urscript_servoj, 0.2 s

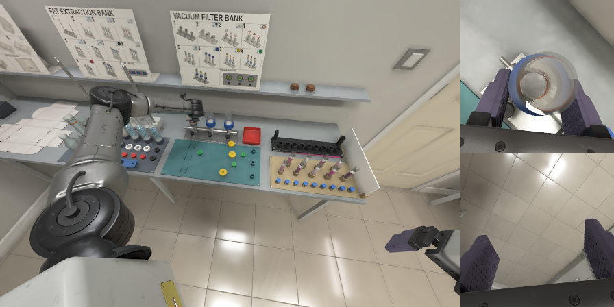R joints 105 37 -86 110 106 -98 74, 464 -138 1199, 0 0 -100, 0 -100 0, 94. L joints 78 81 -108 80 46 -63 -74, 415 757 919, 7 67 -74, 99 -11 0, 56. Torso joints 376. Head 55 54. Camera 201 60 1515, 33 48 -81, 82 -57 0
servoj([1.8313, 0.6533, -1.5002, 1.9119, 1.8443, -1.7144, 1.2854]) # right
rq_move(0) # right
servoj([1.3662, 1.4223, -1.8904, 1.3974, 0.7976, -1.1025, -1.2967]) # left
rq_move(104) # left
set_torso([0.376])
set_head([0.9662, 0.9492])

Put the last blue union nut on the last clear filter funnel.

servoj([1.8320, 0.6530, -1.4997, 1.9116, 1.8453, -1.7149, 1.2855]) # right
servoj([1.3865, 1.3948, -1.9717, 1.3687, 0.7999, -1.0578, -1.2527]) # left
rq_move(131) # left
